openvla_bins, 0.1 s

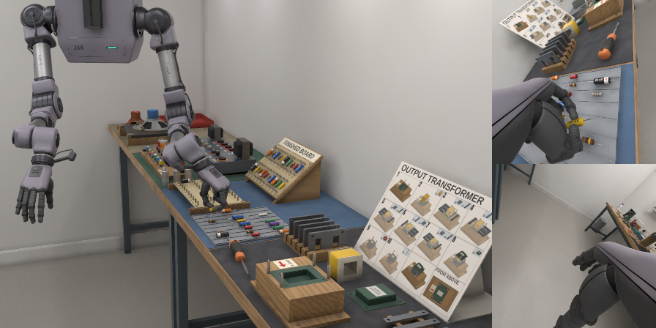R -600 142 1773, -2 96 27, -3 27 -96, 96, tips 15 -12 123, 26 105 124, 5 106 125, -16 106 122, -40 102 103. L -101 149 1931, -3 96 29, -89 -16 44, 0, tips 15 -36 108, 22 -56 110, 5 -44 64, -12 -42 56, -27 -39 52. Base. Camera 1516, 1 -96 -27

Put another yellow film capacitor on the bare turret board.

128 128 128 128 128 128 255 128 128 128 128 128 128 128 128 128 128 128 128 128 128 128 123 123 144 130 133 132 1 128 128 128 128 128 128 128 128 128 128 128 128 128 128 128 128 128 128
